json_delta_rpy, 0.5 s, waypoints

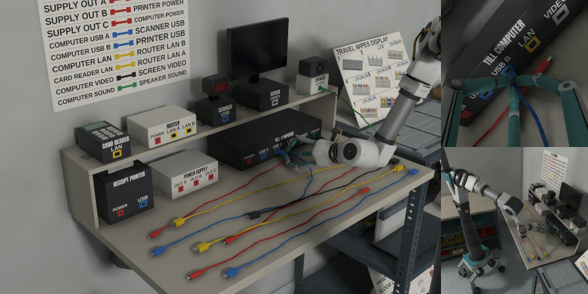R 491 -638 881, 80 -47 -36, -42 -3 -91, 3, tips 0 -8 199, 6 5 200, -8 4 200. Base. Camera 107 860 1621, 35 -84 -42, -93 -38 -1

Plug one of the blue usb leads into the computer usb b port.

{"arm": {"position": {"x": 2.4, "y": -0.6, "z": -0.6}, "rotation": {"roll": 1.0, "pitch": -2.6, "yaw": 1.9}, "grip": 0.00, "thumb": {"thumb_x": 0.0, "thumb_y": 1.9, "thumb_z": 0.3}, "index": {"index_x": -3.5, "index_y": -4.6, "index_z": -1.5}, "middle": {"middle_x": 10.1, "middle_y": -6.1, "middle_z": -3.1}}}
